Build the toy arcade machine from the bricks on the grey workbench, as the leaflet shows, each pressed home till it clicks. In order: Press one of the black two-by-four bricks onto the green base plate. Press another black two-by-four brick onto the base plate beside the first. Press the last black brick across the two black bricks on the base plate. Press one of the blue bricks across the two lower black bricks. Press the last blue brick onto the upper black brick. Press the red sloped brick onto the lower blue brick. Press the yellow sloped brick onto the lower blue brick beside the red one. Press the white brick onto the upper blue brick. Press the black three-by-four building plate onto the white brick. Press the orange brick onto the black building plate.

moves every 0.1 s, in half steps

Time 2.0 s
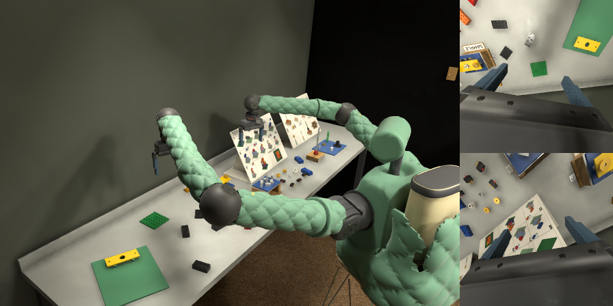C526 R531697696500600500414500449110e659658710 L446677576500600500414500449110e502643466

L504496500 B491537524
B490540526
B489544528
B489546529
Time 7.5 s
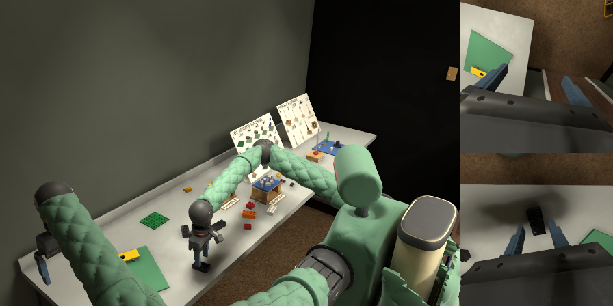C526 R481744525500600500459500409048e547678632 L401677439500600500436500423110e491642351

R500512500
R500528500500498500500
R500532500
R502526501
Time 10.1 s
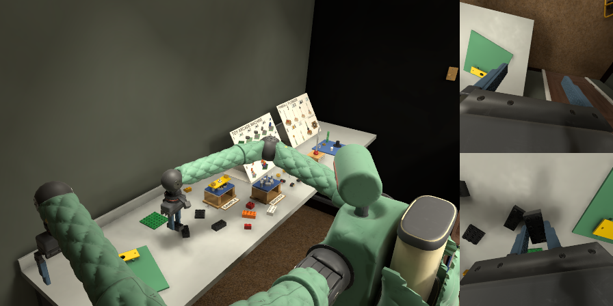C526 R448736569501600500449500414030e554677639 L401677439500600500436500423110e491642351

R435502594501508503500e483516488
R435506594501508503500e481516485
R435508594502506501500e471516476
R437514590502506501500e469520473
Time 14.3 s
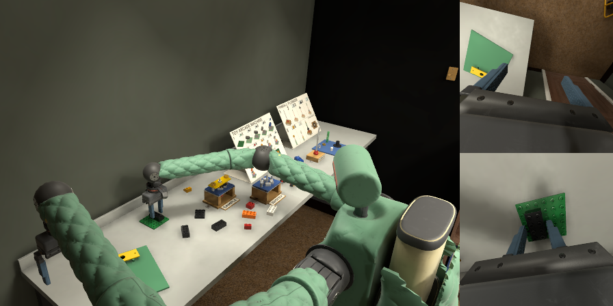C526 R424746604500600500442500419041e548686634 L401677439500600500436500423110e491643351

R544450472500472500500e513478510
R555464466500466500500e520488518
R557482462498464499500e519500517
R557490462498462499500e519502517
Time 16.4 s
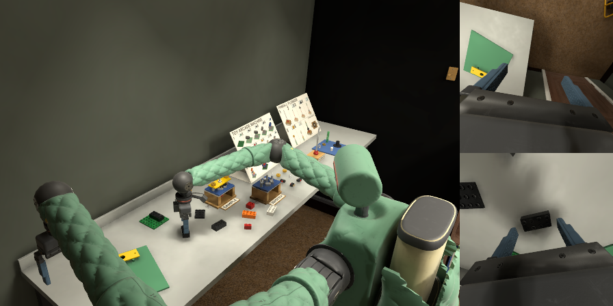C526 R459746579500600500522500402080e565685649 L401677439500600500436500423110e491643351

R502530501
R502526501
R502516501
R503506499500500500470
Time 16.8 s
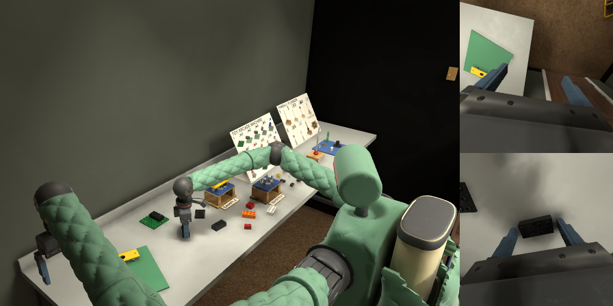C526 R459752579500600500522500402080e565688649 L401677439500600500436500423110e491643351

R503502499
hold
hold
R504498502
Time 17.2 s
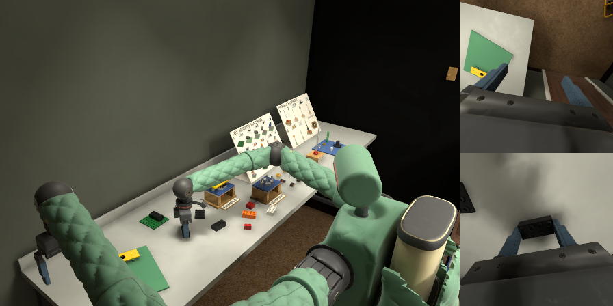C526 R459752579500600500522500402063e564688649 L401677439500600500436500423110e491643351

hold
hold
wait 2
R500472500500498500500e489486491
R494448504500494500500e486474487
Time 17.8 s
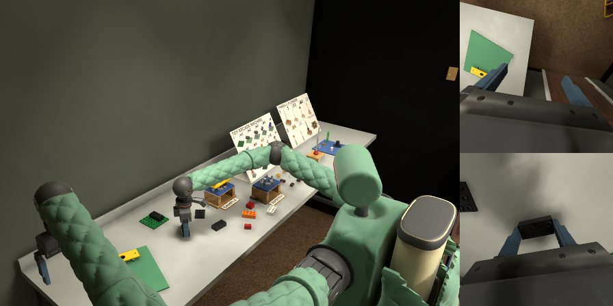C526 R459749579500600500523500403062e565687649 L401677439500600500436500423110e491642351

R471438515500484500500e480478482
R449450525500472500500e463490470
R432462533500464500500e458498466
R428474533499462502500e452502461
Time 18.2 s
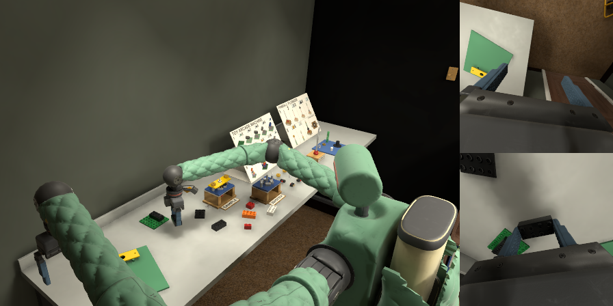C526 R447740584501600499543499410062e560683645 L401677439500600500436500423110e491642351

R427484535501462503500
R430486534501462503500
R430492534502462501500
R431496535502462501500
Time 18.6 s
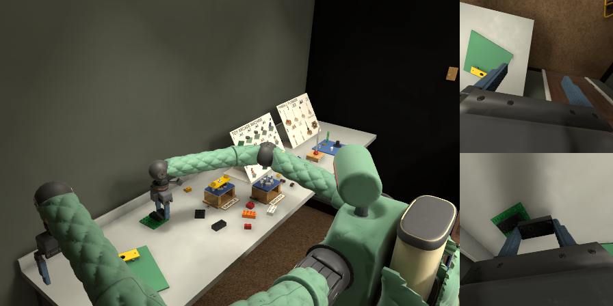C526 R432738591501600499566499425062e552684638 L401677439500600500436500423110e491642351

R436502530501466503500e449510448
R446506526501470503500
R462512520502478501500
R474518514502484501500
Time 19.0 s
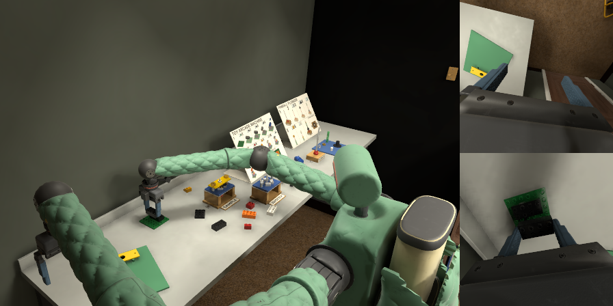C526 R421741597501600500579499439062e544685630 L401677439500600500436500423110e491642351

R485514509499492502500
R494506504499496502500
hold
hold
hold
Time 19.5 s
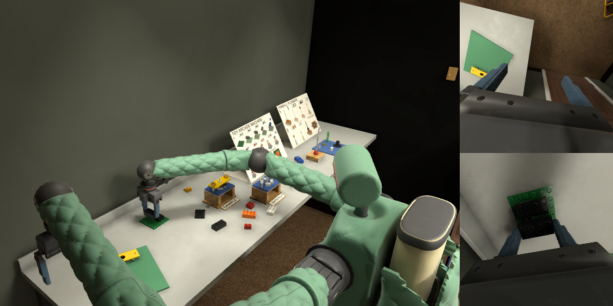C526 R419742597500600500581500442062e543687628 L401677439500600500436500423110e491643351

hold
R500508500
R498520499
R501524498
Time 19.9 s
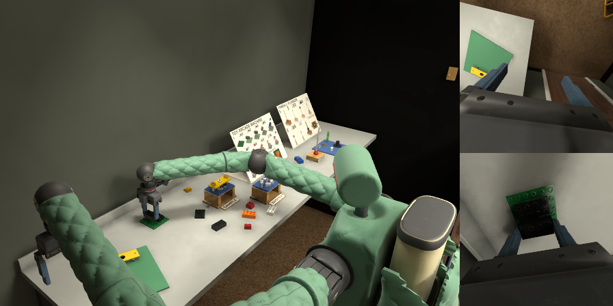C526 R418745597500600500581500442062e542688628 L401677439500600500436500423110e491643351

R504520502
R505516502
R504512502
R504506500
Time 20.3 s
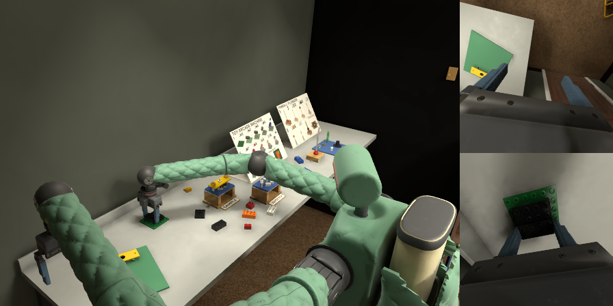C526 R419749598500600500581500441062e542691628 L401677439500600500436500423110e491642351

R504504500
R503502499
R500504500
R500516500e486510483
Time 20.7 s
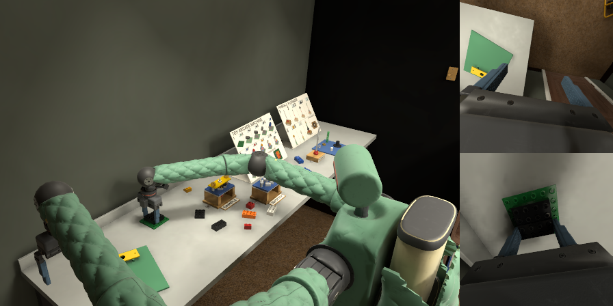C526 R419750597500600500581500442062e542691628 L401677439500600500436500423110e491642351

R502528501
R502530501
hold
hold
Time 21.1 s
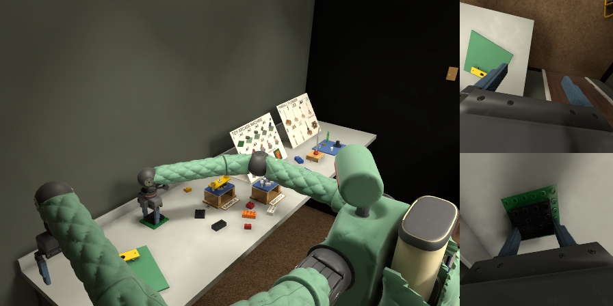C526 R419751597500600500581500442063e542691628 L401677438500600500436500423110e490642351

hold
R502510501
R502500501
R502498501
R504496500500502500510
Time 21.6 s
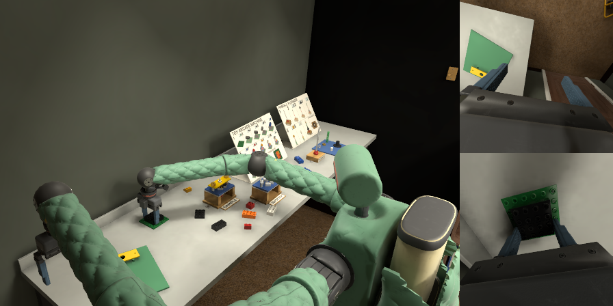C526 R418751598500600500581500442062e542691628 L401678439500600500436500423110e490642351

hold
hold
hold
hold
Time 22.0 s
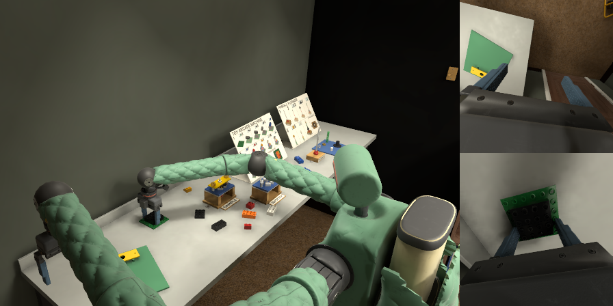C526 R419751597500600500581500441072e542691628 L401677439500600500436500423110e491642351

hold
R504472500
R510448498
R538438498500502500500
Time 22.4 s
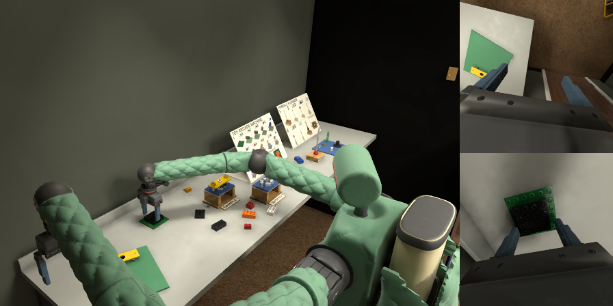C526 R420744597500600500581500441072e543689629 L401677439500600500436500423110e491642351

R571444495500504500475e535476538
R593460494500504500500e551480552
R603472492500506500500e560488556
R609486492e561496554
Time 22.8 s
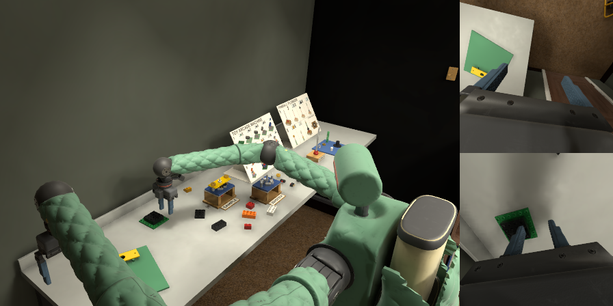C526 R436737596499600500579501438047e556683641 L401677439500600500436500423110e491642350

R610488491498506499500e564498553
R610494491499506497500e562504548
R610496491499506497500e560500543
R612502490498506499500
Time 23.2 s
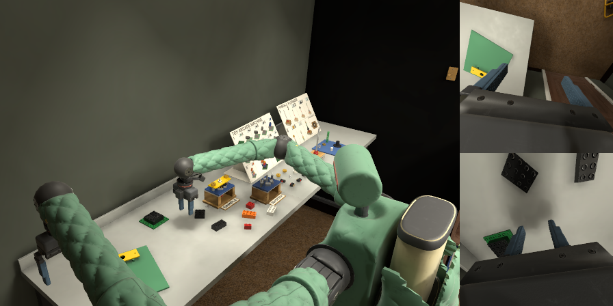C526 R461736594500600500576500435047e571681653 L401677439500600500436500423110e491643350

R610504491500506500500
R612514491501506498500
R607516492499506497500e563512535
R596518491498506499500e554510527
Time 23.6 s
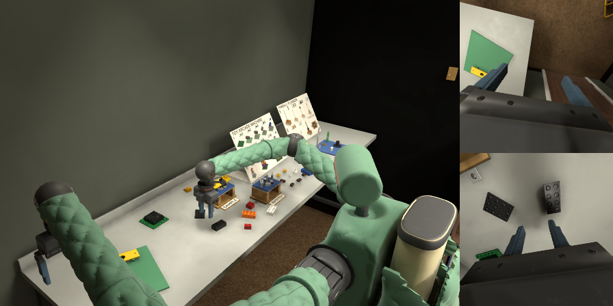C526 R483739592500600500573500431047e587682662 L401677439500600500436500423110e491643351

R585520492498506499500
R562524495
R538522498
R521516498
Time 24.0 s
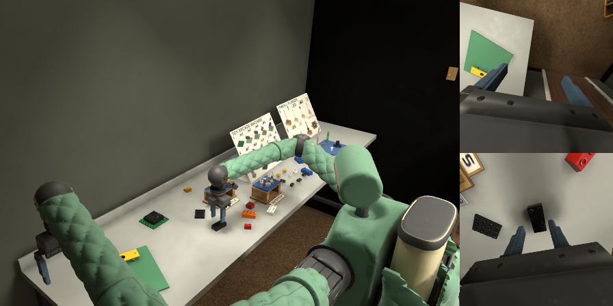C526 R494744591500600500571500430047e596685666 L401677439500600500436500423110e491643351

R512508499
R507502499500502500500
hold
R502498501
hold
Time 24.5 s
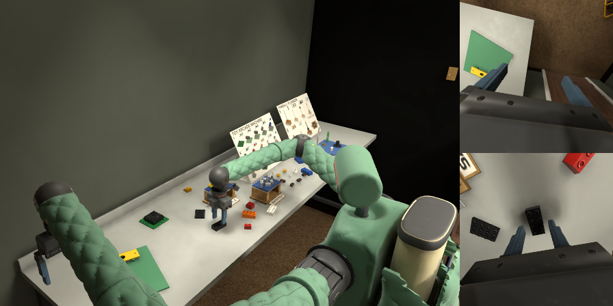C526 R495745591500600500571500429047e597686666 L401677439500600500436500423110e491643351

hold
hold
R503512499
R503526499
R504530502
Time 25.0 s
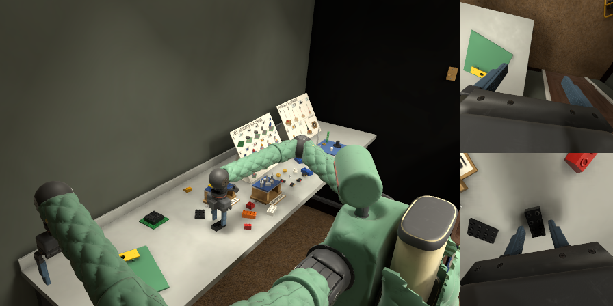C526 R495748591500600500571500429047e596687667 L401677439500600500436500423110e491643351

R504526502
R502514501
R503506499500498500470
R503502499
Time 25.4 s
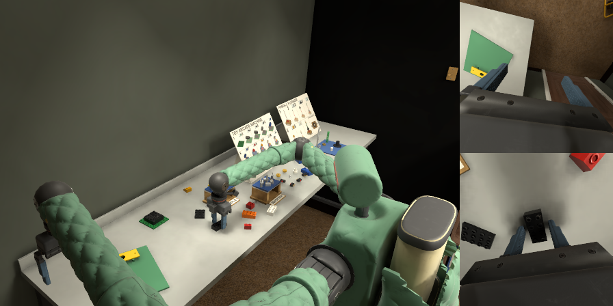C526 R495752591500600500571500430047e596690667 L401677439500600500436500423110e491643351

R502502501
R502500501
hold
hold
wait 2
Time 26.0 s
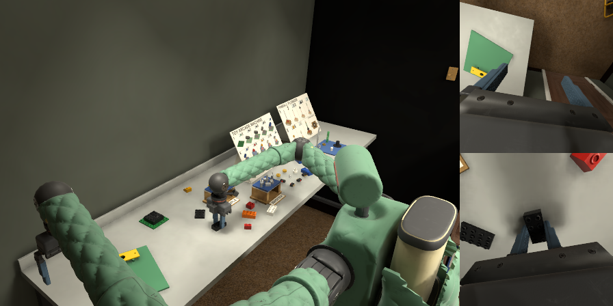C526 R495752591500600500571499430030e596690667 L401677439500600500436500423110e491643351

R500474500e493482497
R493450501e484472491
R461438504502498501500
R427444506500496500500
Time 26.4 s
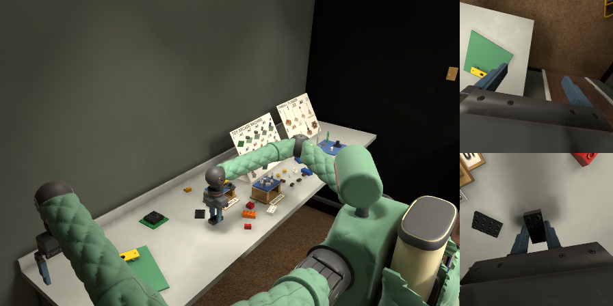C526 R490743591500600500572500431030e594685665 L401677438500600500436500423110e491643351

R401452510500494500500
R391464512500494500500e418488458
R393474513501494503500e416490453
R391476512501492503500e417498451
